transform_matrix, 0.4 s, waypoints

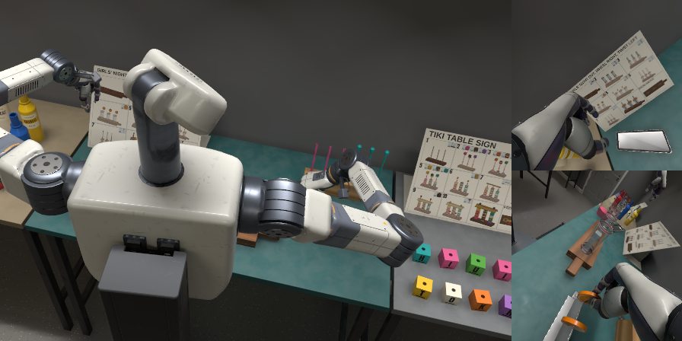R 467 -340 126, 0 0 -100, 14 99 0, 0, tips 15 38 124, 16 54 126, 7 43 69, -10 40 61, -21 40 55. L 622 361 313, 0 0 -100, -99 17 0, 27, tips 15 -18 124, 15 -76 126, 7 -44 74, -10 -40 66, -21 -39 59. Base. Camera -561 -174 1281, 71 1 -71, 8 -99 7
right matrix: -0.991 0.137 0.003 0.467 0.137 0.991 -0.003 -0.340 -0.004 -0.003 -1.000 0.126; gripper: 0.000; thumb: 0.015 0.038 0.124; index: 0.016 0.054 0.126; middle: 0.007 0.043 0.069; ring: -0.010 0.040 0.061; little: -0.021 0.040 0.055
left matrix: -0.166 -0.986 0.000 0.622 -0.986 0.166 -0.004 0.361 0.004 -0.001 -1.000 0.313; gripper: 0.027; thumb: 0.015 -0.018 0.124; index: 0.015 -0.076 0.126; middle: 0.007 -0.044 0.074; ring: -0.010 -0.040 0.066; little: -0.021 -0.039 0.059
base: 0.000 0.000 0.000

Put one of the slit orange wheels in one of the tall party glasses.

right matrix: -0.930 0.368 0.001 0.467 0.368 0.930 0.002 -0.285 0.000 0.002 -1.000 0.184; thumb: 0.016 0.048 0.121; index: 0.017 0.044 0.122; middle: 0.007 0.043 0.066; ring: -0.010 0.040 0.058; little: -0.021 0.040 0.053
left thumb: 0.015 -0.017 0.124; middle: 0.007 -0.044 0.073
